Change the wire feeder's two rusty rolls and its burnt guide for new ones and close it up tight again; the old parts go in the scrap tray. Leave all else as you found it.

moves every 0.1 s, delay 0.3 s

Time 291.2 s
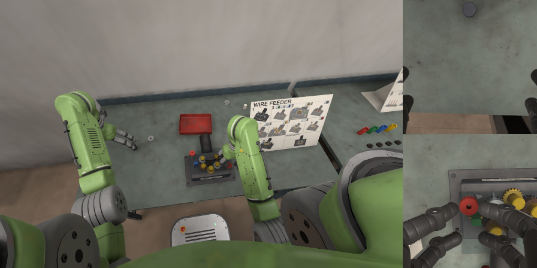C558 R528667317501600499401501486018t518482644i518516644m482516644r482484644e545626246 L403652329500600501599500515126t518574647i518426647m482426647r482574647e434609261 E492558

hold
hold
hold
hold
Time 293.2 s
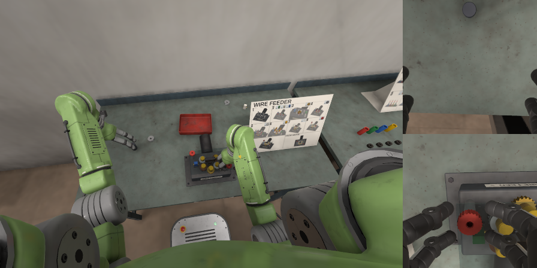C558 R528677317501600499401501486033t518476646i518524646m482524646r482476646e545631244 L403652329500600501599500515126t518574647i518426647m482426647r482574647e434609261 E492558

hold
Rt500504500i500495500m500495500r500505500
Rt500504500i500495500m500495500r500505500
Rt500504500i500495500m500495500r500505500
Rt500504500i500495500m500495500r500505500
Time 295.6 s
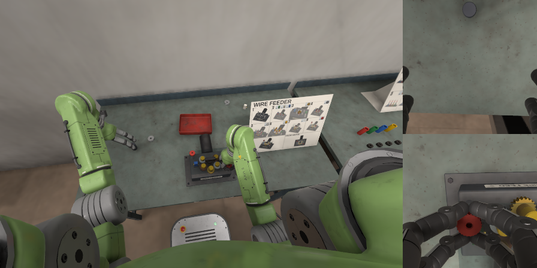C558 R528677317501600499401501486003t518489646i518508646m482508645r482492645e545631244 L403652329500600500599500515126t518574647i518426647m482426647r482574647e434609261 E492558

Rt500501500r500499500
Ri500499500
hold
hold
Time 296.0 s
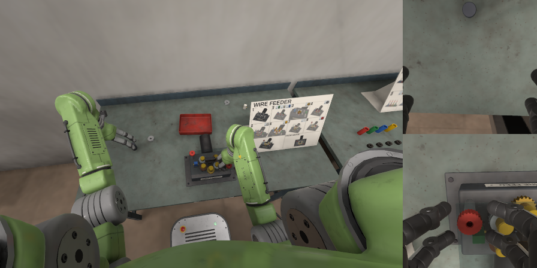C558 R528677317501600499401501486037t518473647i518527647m482526646r482474646e545631244 L403652329500600501599500515126t518574647i518426647m482426647r482574647e434609261 E492558

hold
R500499501
R500499505
R500499508
R500499508
R500500506
R500500503
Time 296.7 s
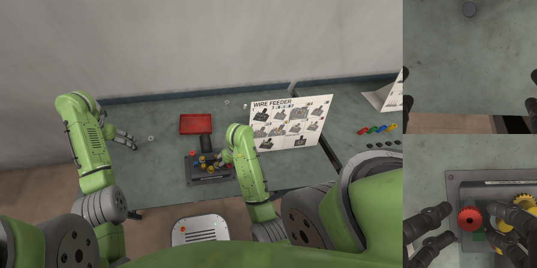C558 R528677319501600499401501486036t518474647i518526647m482526646r482474646e545631246 L403652329500600501599500515126t518574647i518426647m482426647r482574647e434609261 E492558

hold
hold
hold
Rt500505500i500495500m500496500r500505500
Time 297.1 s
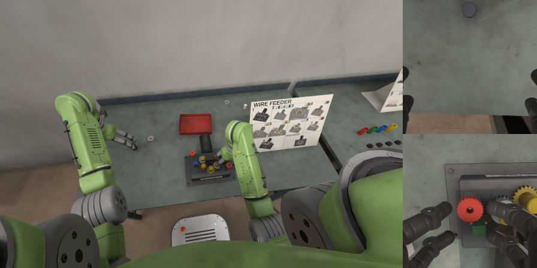C558 R527677321501600499401501486036t518474647i518526647m482526646r482474646e544631248 L403652329500600500599500515126t518574647i518426647m482426647r482574647e434609261 E492558

hold
Rt500505500i500495500m500496500r500505500
Rt500505500i500495500m500496500r500505500
Rt500505500i500495500m500496500r500505500
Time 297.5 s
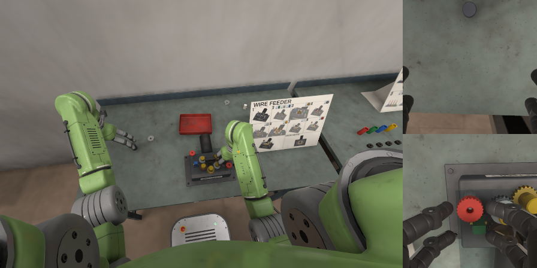C558 R527677321501600499401501486031t518476647i518524647m482524646r482476646e544631249 L403652329500600501599500515126t518574647i518426647m482426647r482574647e434609261 E492558

Rt500503500i500499500m500496500r500505500
Rt500500499m500496500r500505500
Ri500500499m500496500r500505500
Rm500496500r500505500
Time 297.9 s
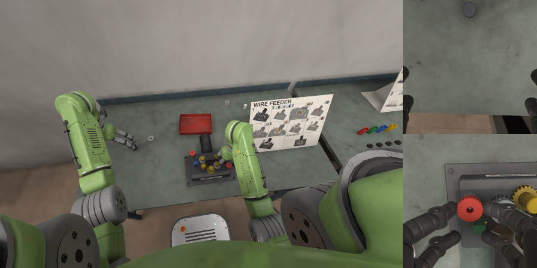C558 R527677321501600499401501486024t518481647i518520647m482519646r482482646e544631248 L403652329500600500599500515126t518574647i518426647m482426647r482574647e434609261 E492558

Rm500496500r500505500
Rm500496500r500505500
Rm500496500r500505500
Rm500495500r500505500
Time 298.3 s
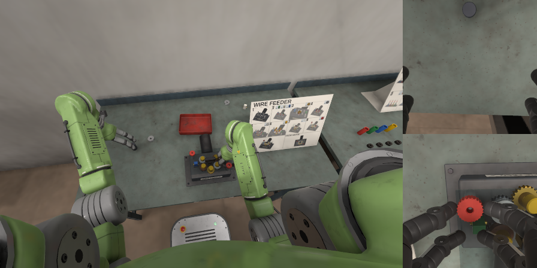C558 R527677321501600499401501486025t518480646i518521647m482515646r482488647e544631248 L403652329500600500599500515126t518574647i518426647m482426647r482574647e434609261 E492558

Rm500495500r500505500
Rm500495500
Rm500495500
Rt500503499i500495499m500496498r500505498
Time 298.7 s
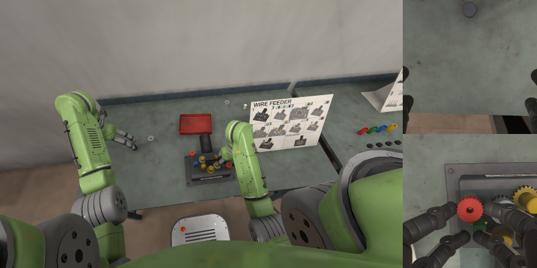C558 R527677321501600499401501486025t518480646i518521647m482510646r482493647e544631248 L403652329500600501599500515126t518574647i518426647m482426647r482574647e434609261 E492558

Rt500508497i500488496m500489494r500512493
Rt500512496i500482493m500483491r500519490
hold
Rt500511496i500483494
Rm500484492
hold
Rr500516491
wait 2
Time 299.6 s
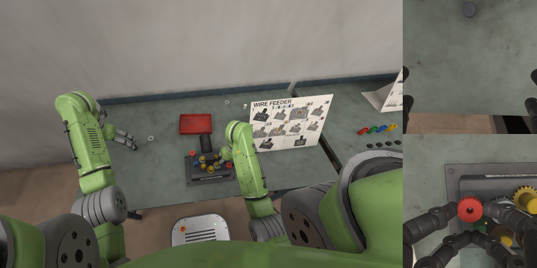C558 R527677321501600499401501486021t519482646i518519646m482507646r482496646e544631248 L403652329500600501599500515126t518574647i518426647m482426647r482574647e434609261 E492558

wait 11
R501499499500498500500
R501499499500493500500
R500499499500489500500
R501499499500488500500
R501499499500488500500
R501499499500489500500
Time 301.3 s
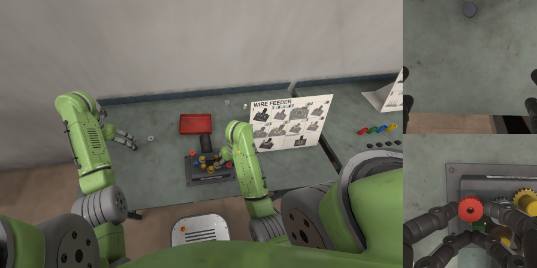C558 R527677321501600499402501479021t519482646i518520646m482507646r482496646e544631248 L403652329500600500599500515126t518574647i518426647m482426647r482574647e435609261 E492558

R502499499500491500500
hold
Rt500508497r500516492
hold
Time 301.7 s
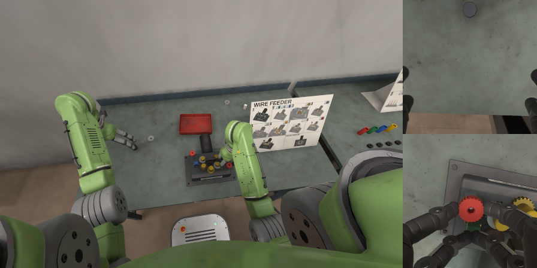C558 R527677321501600499407500463021t519483646i518520647m482507646r482496646e544631248 L403652329500600501599500515126t518574647i518426647m482426647r482574647e435609261 E492558

hold
Rt500504498i500491497m500492496r500508496e500504501
Rt499500500i500499500m500499500r500501500
Rt500499500i500501500m500501500r500499500
R502500499t500498500i500501500m500501500r500499500
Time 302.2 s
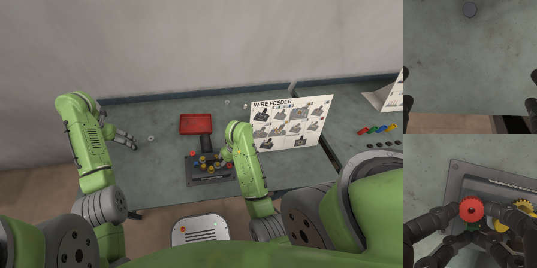C558 R527677321500600499408500461021t519483646i518520647m482507646r482496646e544630248 L403652329500600501599500515126t518574647i518426647m482426647r482574647e435609261 E492558

Rt500497500i500501499m500502499r500498499
Rt500497500i500501499m500502499r500498499
Rt500499500m500502500
Rt500501500
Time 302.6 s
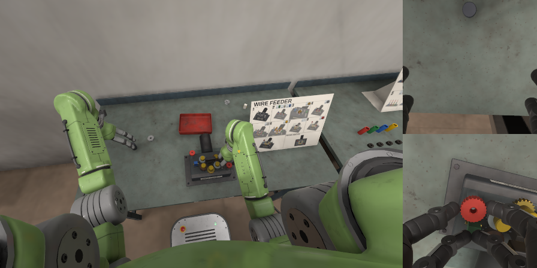C558 R527676321501600499408500461027t518482646i518524647m482509646r482494647e544631248 L403651329500600500599500515126t518574647i518426647m482426647r482574647e434609261 E492558

Rt500503500r500499500
hold
hold
hold
hold
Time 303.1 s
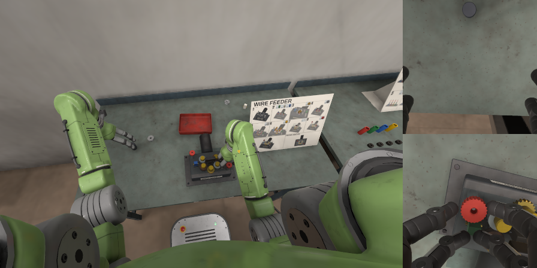C558 R527676321501600499408500461028t518481646i518525647m482511646r482492646e544631248 L403651329500600501599500515126t518574647i518426647m482426647r482574647e434609261 E492558

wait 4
R499499499t500496500i500503500m500507500r500493500
R498499499t500493500i500505500m500514500r500485500
R498499499t500494501i500504500r500484501
R498499498t500496501i500501500
Ri500497500
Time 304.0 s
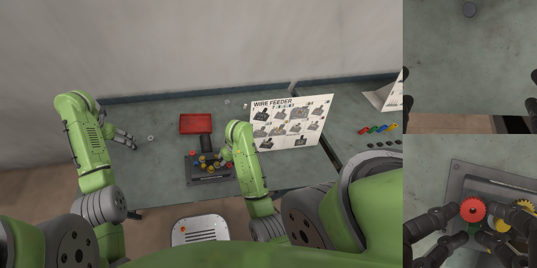C558 R527676321501600499408500461030t518481646i518527646m482514646r482489646e544630248 L403651329500600501599500515126t518574647i518426647m482426647r482574647e434609261 E492558

R499500499i500496500
hold
hold
Rt500507501i500496501m500497501r500504501
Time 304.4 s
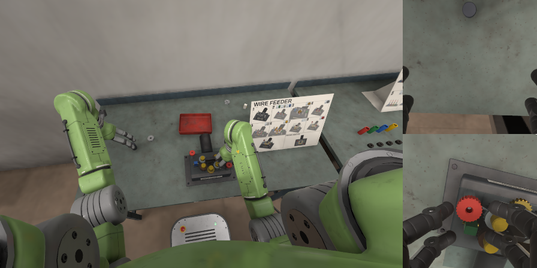C558 R526676321501600499408500461036t518475647i518528647m482525646r482475647e544630248 L403651329500600501599500515126t518574647i518426647m482426647r482574647e434609261 E492558

Rt500511498i500492498r500503501
Rt500513496i500492498m500497501r500503501
Rt500515494i500492498m500497501r500504500
Rt500515494i500492498m500496501r500505500
Rt500515493m500495500r500505500
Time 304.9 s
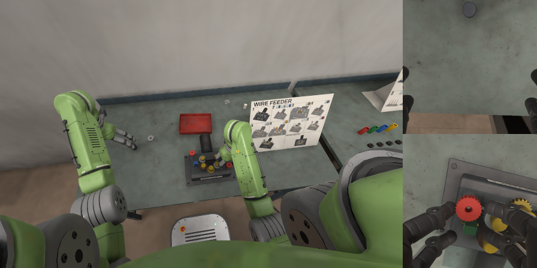C558 R526676321501600499408500461026t518480647i518522647m482523647r482477647e544631249 L403651329500600500599500515126t518574647i518426647m482426647r482574647e434609261 E492558

Rm500494499r500505499
Ri500491497m500494499r500506499
Rm500494499r500505499
hold
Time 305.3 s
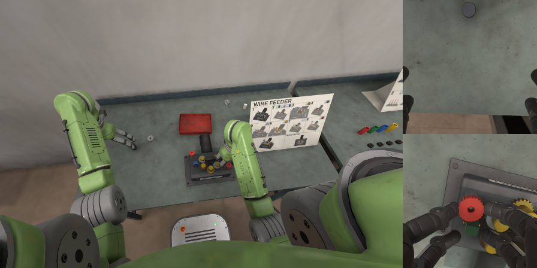C558 R526676321501600499408500461021t518483646i518521646m482519648r482482648e544631248 L403651329500600500599500515126t518574647i518426647m482426647r482574647e434609261 E492558

hold
R500499498
R501498498500500500500
R500498499500497500500
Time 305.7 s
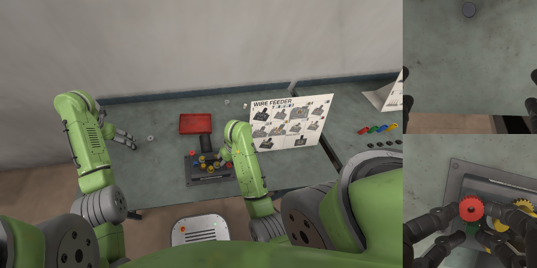C558 R526676321501600499408500461021t518484645i518521646m482512647r482488647e544631248 L403651329500600500599500515126t518574647i518426647m482426647r482574647e434609261 E492558

R499499499500495500500
R498499498500493500500
R498499498500494500500
R499499498500496500500
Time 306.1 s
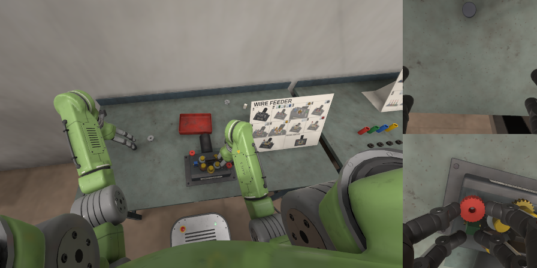C558 R527676321501600499409500459021t518484645i518522646m482512647r482488647e544630248 L403651329500600500599500515126t518574647i518426647m482426647r482574647e434609261 E492558

hold
hold
hold
hold
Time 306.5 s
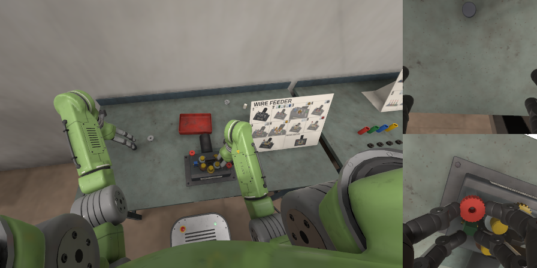C558 R526676321500600499413500451021t518485645i518522646m482511647r482488647e544630248 L403651329500600500599500515126t518574647i518426647m482426647r482574647e434609261 E492558

R498498498500493500500
R498498497500486500500
R497499497501483500500
R497499497501482499500
R497499496500482500500
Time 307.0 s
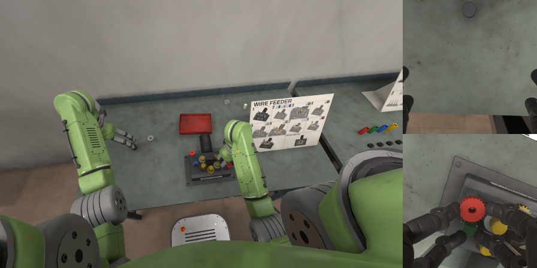C558 R526676321500600499415500448021t518484645i518522646m482511647r482488647e544630248 L403651329500600500599500515126t518574647i518426647m482426647r482574647e434609261 E492558

R498500497500483500500
R498500497500483500500
R498499496500482500500
R498499496500483500500
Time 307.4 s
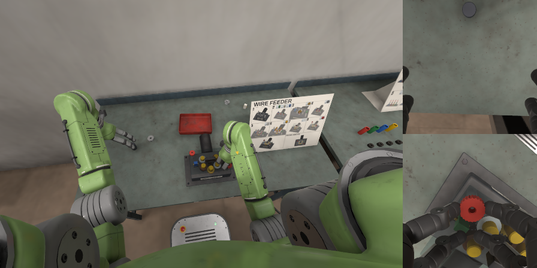C558 R525676321501600500431501427021t518484645i518522646m482511647r482488647e544629247 L403651329500600500599500515126t518574647i518426647m482426647r482574647e434609261 E492558

R499499496500484500500
R499499496500490500500
hold
hold
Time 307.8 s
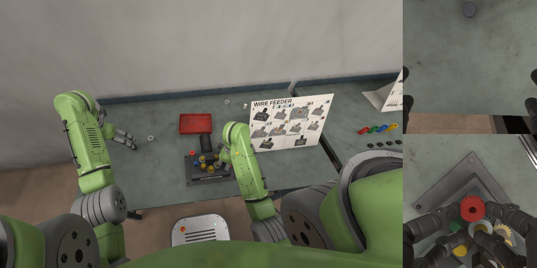C558 R524676320501600500452500412021t518485645i518522646m482511647r482488647e545628247 L403651329500600500599500515126t518574647i518426647m482426647r482574647e434609261 E492558

R499500497500492500500
R498500496500484500500
R498500495500481500500
R499499495500481500500
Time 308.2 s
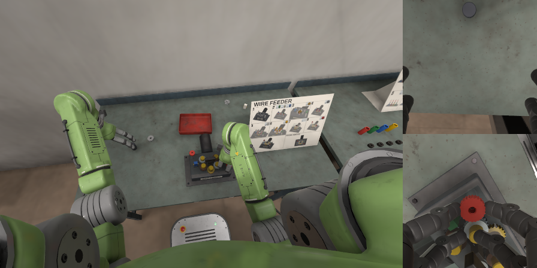C558 R524676319500600500460500408021t518485645i518522646m482511647r482488647e545628246 L403651329500600500599500515126t518574647i518426647m482426647r482574647e434609261 E492558

R499499494500481500500
R499499494500481500500
R499499494500481500500
R499499494501481500500
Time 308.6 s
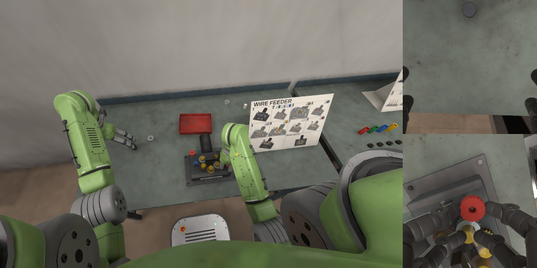C558 R523676319500600500486500401021t518485645i518522646m482511647r482488647e545626246 L403651329500600500599500515126t518574647i518426647m482426647r482574647e434609261 E492558

R499499494501481500500
R500499495500481500500
R500499495500481500500
R501499495500481500500
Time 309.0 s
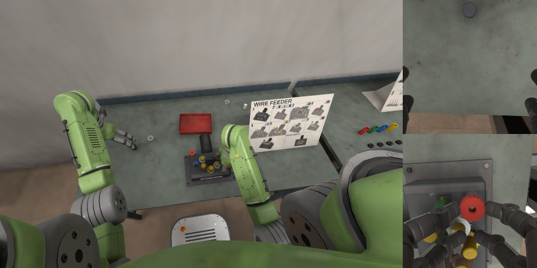C558 R523676317500600501515501401021t519485645i518522646m482511647r482488647e546625244 L403651328500600500599500515126t518574647i518426647m482426647r482574647e434609261 E492558

R501499495500481500500
R501499495500481500500
R501499496500480500500
R502499496500480500500
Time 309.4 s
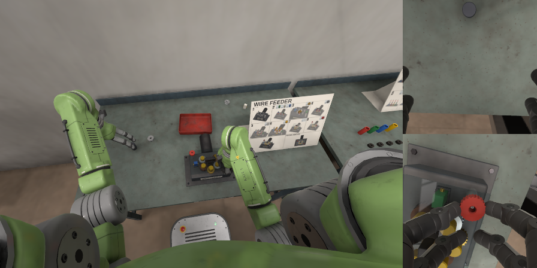C558 R523676316500600501542501409021t519485645i518522646m482511647r482488647e546624243 L403651329500600500599500515126t518574647i518426647m482426647r482574647e434609261 E492558

R502499496500481500500
R502499496500481500500e501501497
R502499496501481500500
R503499496501481500500e501504497
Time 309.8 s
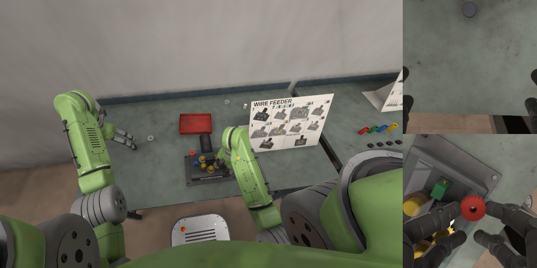C558 R523676315500600500567500426021t519485645i518522646m482511647r482488647e546622242 L403651329500600500599500515126t518574647i518426647m482426647r482574647e434609261 E492558

R503499497500481500500
R503499497500481500500
R503499497500481500500e500502498
R503500497500481500500 Le500497500
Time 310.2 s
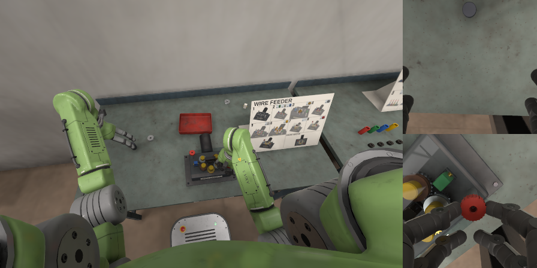C558 R524675314500600501585501448021t519485644i518523646m482511647r482488647e547622240 L403650329500600500599500515126t518574647i518426647m482426647r482574647e434608261 E492558

R503500497500481500500e500501498
R503500498500481500500
R503499498500481500500e500504499
R504499498500481501500
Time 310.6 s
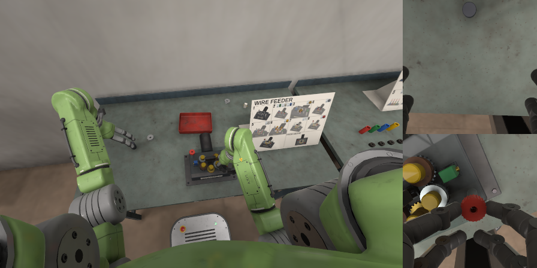C558 R525674313500600501597500475021t519486644i518523646m482511647r482488647e547621240 L403650329500600500599500515126t518574647i518426647m482426647r482574647e434607261 E492558

R504499498500481501500
R504499499500481500500
R504499499501481500500
R504499499501481500500
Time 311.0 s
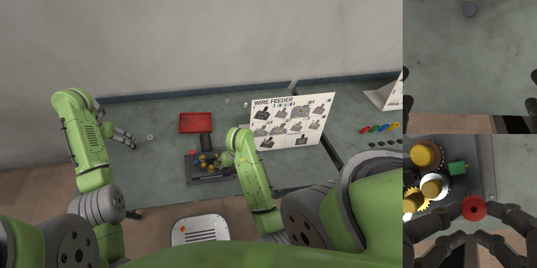C558 R527673313499600500600501503021t519486644i518523646m482511647r482488647e547621239 L403649329500600500599500515126t518574647i518426647m482426647r482574647e434607261 E492558

R504499500500481500500
R504499500500481500500
R504499501500481500500
R504499501500483500500
